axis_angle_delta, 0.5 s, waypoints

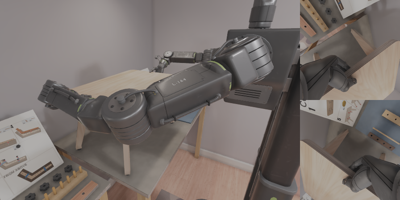R 619 -266 339, 21 98 1, 6 0 -100, 12, tips 16 28 104, 19 53 106, 3 52 106, -11 52 102, -23 51 92. L 617 254 342, 22 -97 2, -7 1 100, 12, tips 15 -30 103, 17 -55 106, 4 -54 106, -10 -54 102, -24 -52 92. Base. Camera 72 670 605, 47 -79 -39, -86 -51 -1

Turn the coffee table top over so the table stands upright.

right position: -0.1 0.0 -0.4; rotation: 0.19 0.96 -0.22 1.4; gripper: 2.1; thumb: 0.0 -0.6 0.0; index: 0.0 0.6 -0.1; middle: 0.0 0.6 0.0; ring: 0.0 0.6 0.0; little: 0.0 0.7 0.0
left position: -0.2 -0.1 -0.4; rotation: 0.31 0.95 0.03 1.5; gripper: 2.2; thumb: -0.1 0.7 0.1; index: 0.1 -0.5 0.0; middle: 0.1 -0.6 0.0; ring: -0.1 -0.6 0.0; little: 0.0 -0.6 0.0
base: 0.0 0.0 0.0
